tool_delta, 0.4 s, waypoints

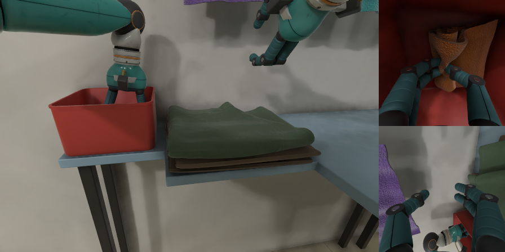R 143 -24 397, -12 33 94, 5 94 -33, 50, tips 0 -34 145, 12 33 146, -12 33 147. L -161 169 422, -13 99 -1, -98 -13 -15, 3, tips 0 12 144, 12 -9 145, -12 -7 146. Base. Head -8 23. Camera 981, 0 39 92, 100 0 0

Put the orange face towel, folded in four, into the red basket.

R500500501500500500501t500500500i500500500m500500500 L499500501500500500497t500474485i500520490m500521489 B500500500
